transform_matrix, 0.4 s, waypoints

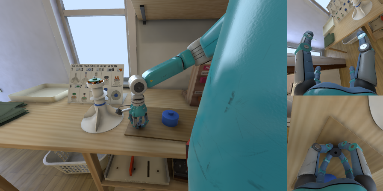R 352 -372 27, 0 0 -100, 26 -96 0, 22, tips 0 -16 122, 18 0 123, 0 19 123, -17 0 122. L 382 254 457, 70 -53 -48, -66 -74 -15, 126, tips 0 73 123, 73 0 123, 0 -73 123, -73 0 123. Base. Head -57 26. Camera 127 -77 369, 50 -75 -43, -83 -55 0
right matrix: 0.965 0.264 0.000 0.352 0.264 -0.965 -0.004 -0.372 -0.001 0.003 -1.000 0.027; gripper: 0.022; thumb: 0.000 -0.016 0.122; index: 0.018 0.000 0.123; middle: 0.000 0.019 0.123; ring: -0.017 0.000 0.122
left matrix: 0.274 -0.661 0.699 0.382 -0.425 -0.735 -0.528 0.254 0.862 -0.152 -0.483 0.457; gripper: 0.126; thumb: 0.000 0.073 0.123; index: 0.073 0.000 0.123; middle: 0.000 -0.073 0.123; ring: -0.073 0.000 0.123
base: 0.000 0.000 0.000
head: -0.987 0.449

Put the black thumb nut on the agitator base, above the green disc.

right matrix: 0.965 0.263 0.000 0.353 0.263 -0.965 -0.003 -0.373 -0.001 0.003 -1.000 0.042; gripper: 0.007; thumb: 0.000 -0.003 0.116; index: -0.001 0.000 0.112; middle: 0.000 0.000 0.112; ring: 0.000 0.000 0.113
left matrix: 0.274 -0.661 0.699 0.382 -0.425 -0.735 -0.528 0.254 0.863 -0.153 -0.482 0.457
